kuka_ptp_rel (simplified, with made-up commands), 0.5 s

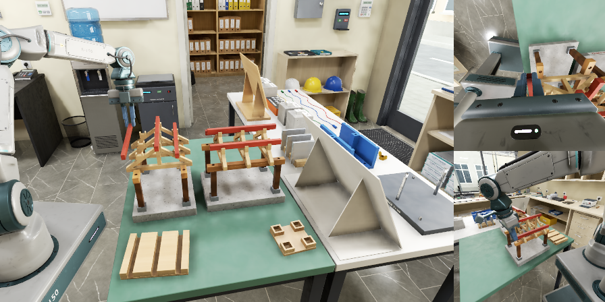R joints 65 -34 124 90 18 81 -49, 194 460 225, 7 -23 -97, 97 26 0, 11. Torso joints 524. Base. Camera 606 -452 637, -6 87 -49, 100 7 0

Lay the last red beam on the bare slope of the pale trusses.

PTP_REL {A1 4.40, A2 1.27, A3 -1.94, A4 -3.30, A5 -1.58, A6 3.56, A7 -4.90}
GRIP(0.0)
